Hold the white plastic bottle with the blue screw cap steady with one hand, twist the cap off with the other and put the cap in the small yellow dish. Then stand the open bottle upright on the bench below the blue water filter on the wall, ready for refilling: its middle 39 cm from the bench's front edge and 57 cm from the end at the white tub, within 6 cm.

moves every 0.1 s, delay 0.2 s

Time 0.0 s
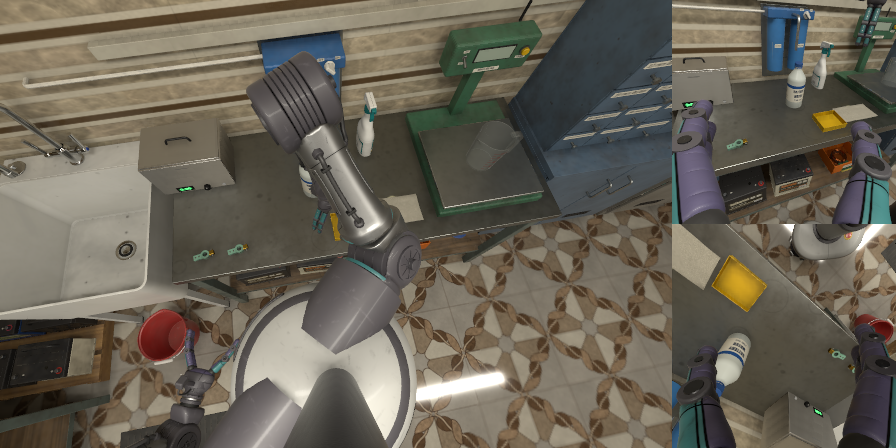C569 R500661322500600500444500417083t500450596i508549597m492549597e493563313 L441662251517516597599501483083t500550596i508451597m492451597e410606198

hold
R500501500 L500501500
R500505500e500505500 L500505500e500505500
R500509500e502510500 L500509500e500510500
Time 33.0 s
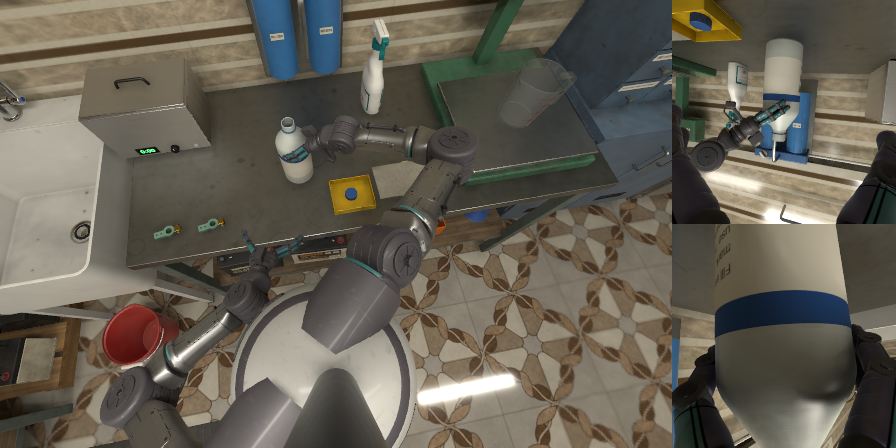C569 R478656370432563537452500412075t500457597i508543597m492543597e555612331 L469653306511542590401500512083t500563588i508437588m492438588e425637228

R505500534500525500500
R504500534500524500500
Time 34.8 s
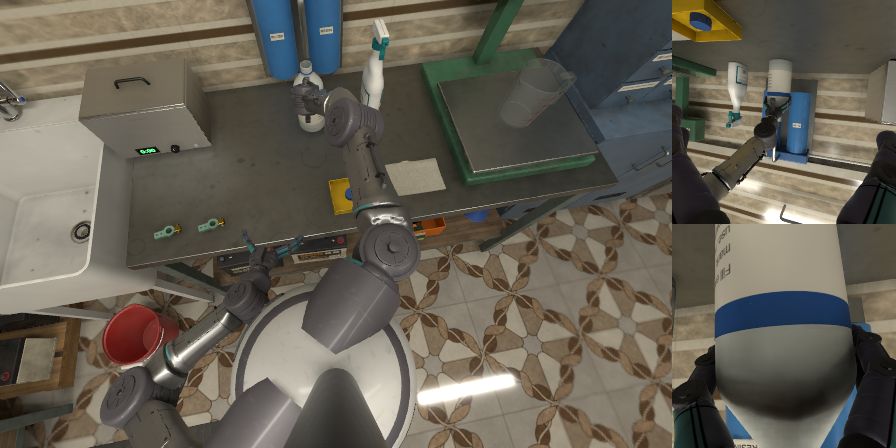C569 R484660415494563577400500493075t500457597i508543597m492543597e512606340 L469653306511542590401500512083t500563588i508437588m492438588e425637228

R500500499i500501500m500501500
hold
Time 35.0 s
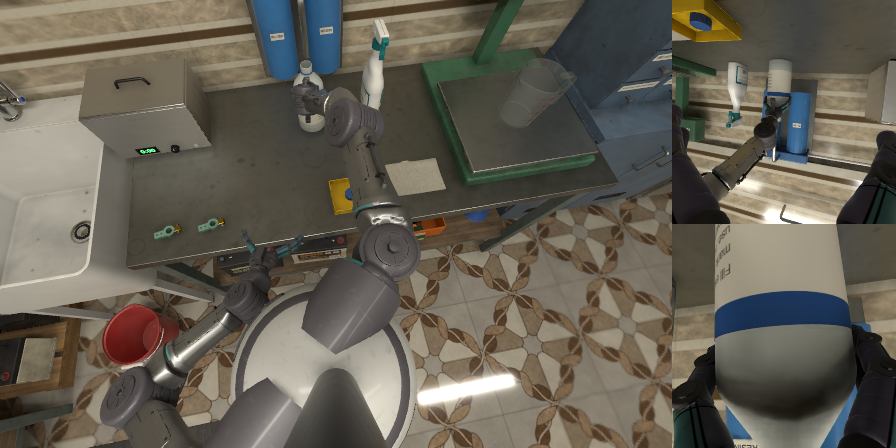C569 R484660415494563577400500493077t500456596i508544597m492544597e512606340 L469653306511542590401500512083t500563588i508437588m492438588e425637228

R501500498t500500501i500500501m500500501
R501500496i500501501
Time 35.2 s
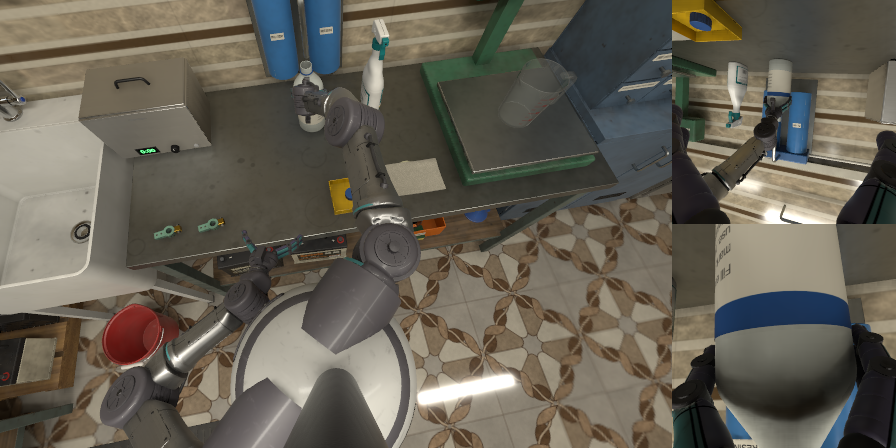C569 R484660415494563577400500493080t500454596i508545597m492546597e512606340 L469653306511542590401500512083t500563588i508437588m492438588e425637228

R501499489t500495500i500504500m500504500
R502498480t500491497i500508497m500509497
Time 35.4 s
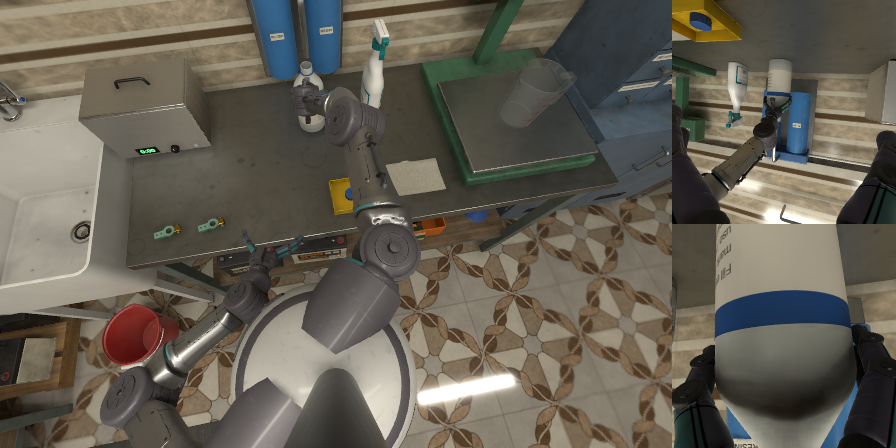C569 R484660414494563577400500493081t500454597i508546597m492547597e512605340 L469653306511542590401500512083t500563588i508437588m492438588e425637228

R503495467t500490495i500510495m500511495
R503491453t500490493i500511493m500511493
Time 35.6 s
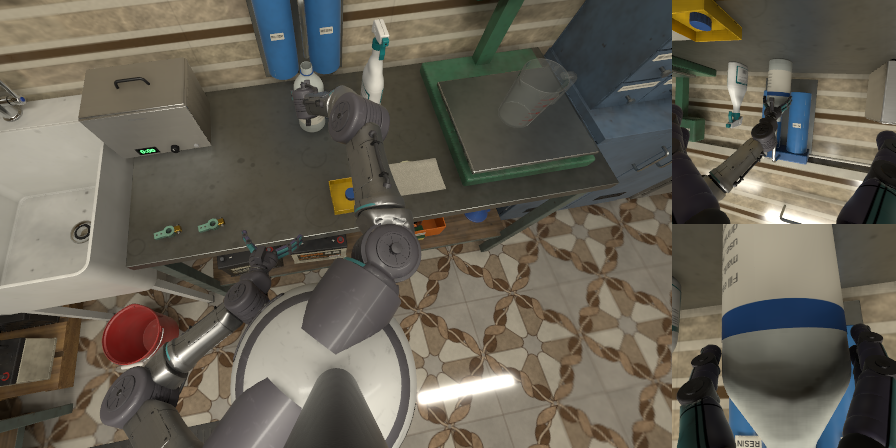C569 R485660408495563577400500493083t500447595i508551596m492552596e516602341 L469653306511542590401500512083t500563588i508437588m492438588e425637228

R503486448t500492494i500509494m500508494
R502483450t500495496m500504496
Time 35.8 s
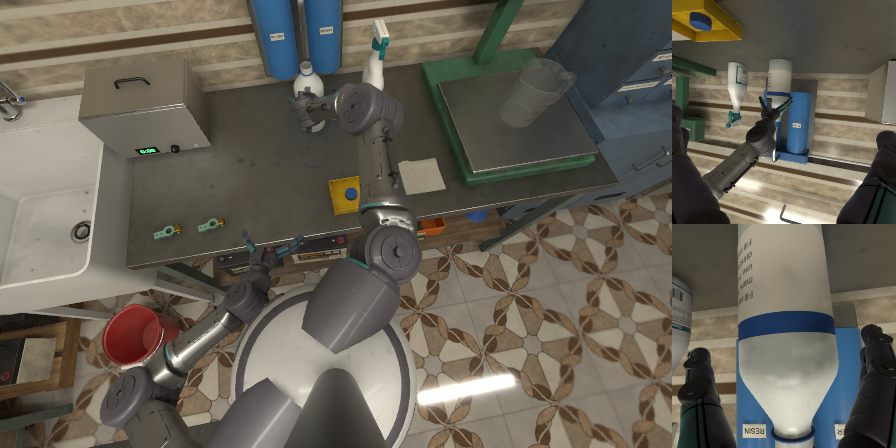C569 R485658401495563578400500493083t500443592i508555593m492557593e523597341 L469653306511542590401500512083t500563588i508437588m492438588e425637228

R502485460
R502490474
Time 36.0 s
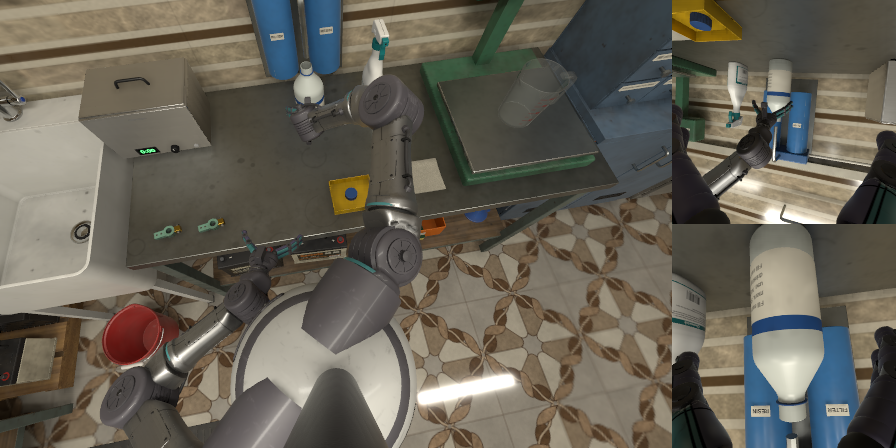C569 R486654390494563578400500493083t500439589i508560590m492561590e530594340 L469653306511542590401500512083t500563588i508437588m492438588e425637228

R501494486
hold
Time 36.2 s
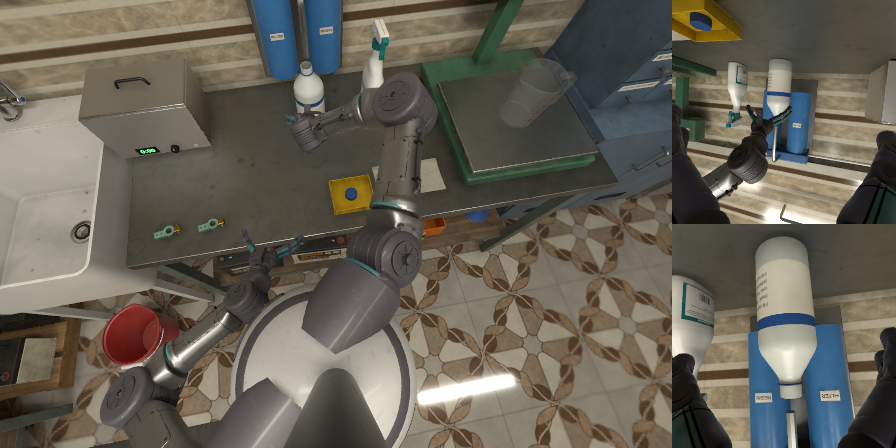C569 R486652384494563578400500493083t500438589i508561589m492561589e533594339 L469653306511542590401500512083t500563588i508437588m492438588e425637228

hold
hold
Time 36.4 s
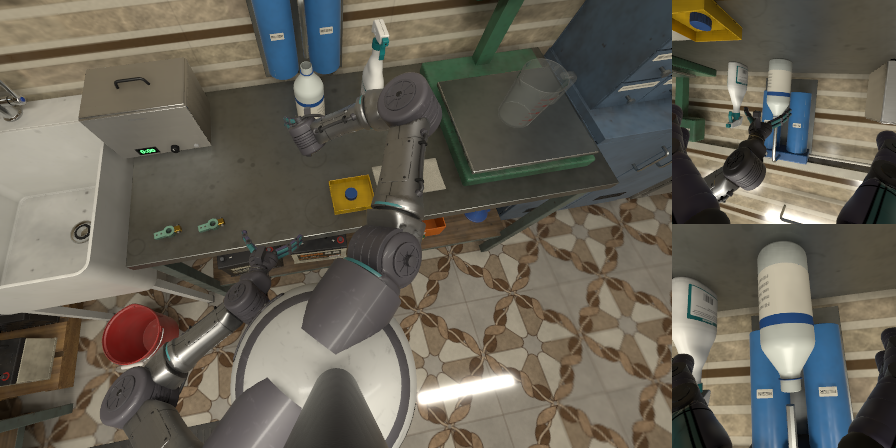C569 R486651383494563577400500493083t500438588i508561589m492561589e534593339 L469653306511542590401500512083t500563588i508437588m492438588e425637228

hold
hold
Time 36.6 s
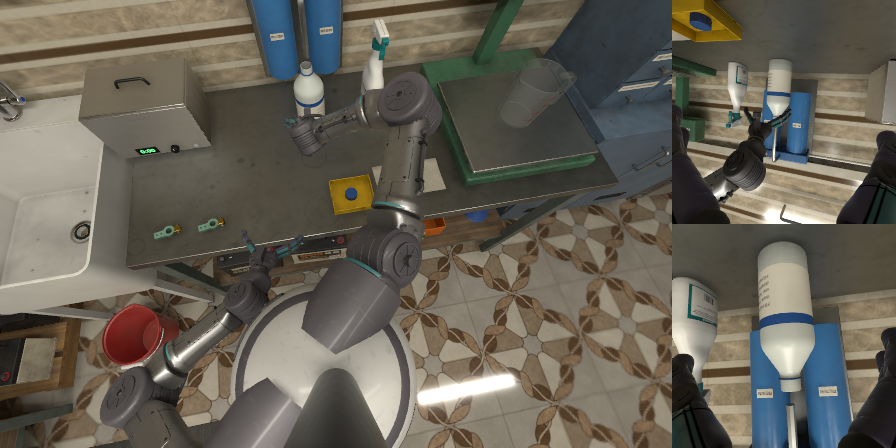C569 R486652383494563577400500493083t500438588i508561589m492561589e534593339 L469653306511542590401500512083t500563588i508437588m492438588e425637228

hold
hold
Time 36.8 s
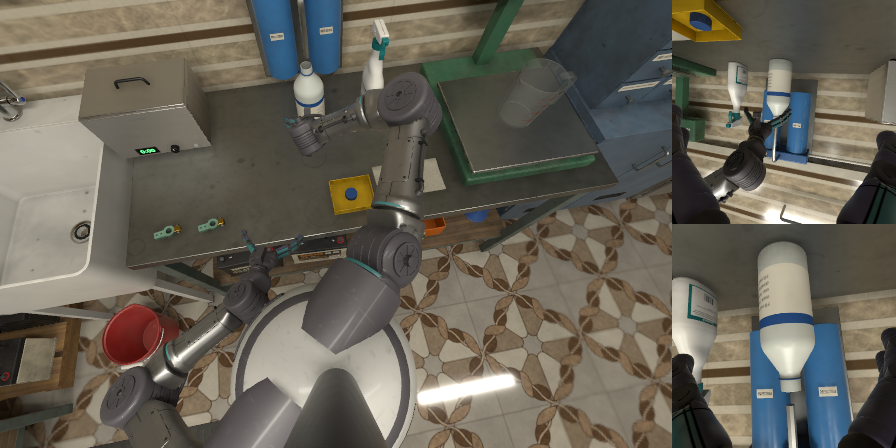C569 R486652383494563577400500493083t500438588i508561589m492561589e534593339 L469653306511542590401500512083t500563588i508437588m492438588e425637228

hold
hold
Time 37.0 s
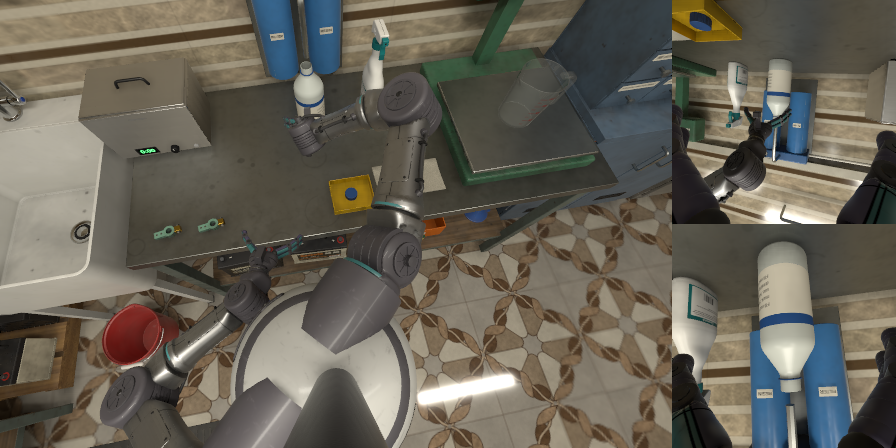C569 R486652383494563577400500493083t500438588i508561589m492561589e534593339 L469653306511542590401500512083t500563588i508437588m492438588e425637228

hold
hold
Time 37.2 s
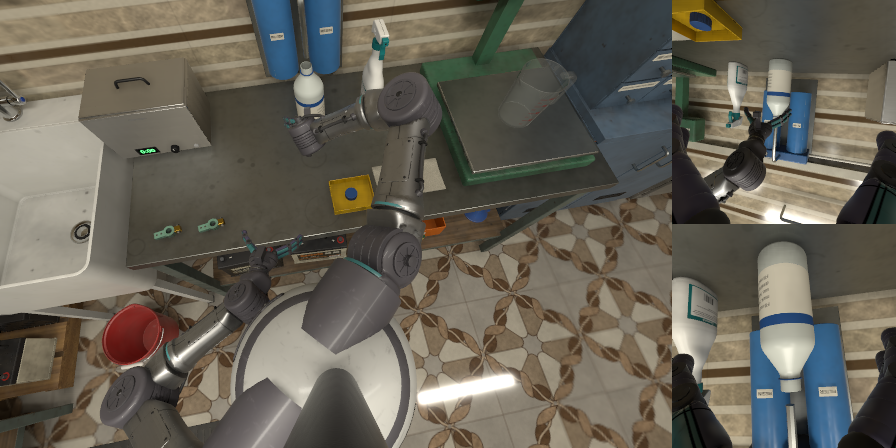C569 R486652383494563577400500493083t500438588i508561589m492561589e534593339 L469653306511542590401500512083t500563588i508437588m492438588e425637228

done
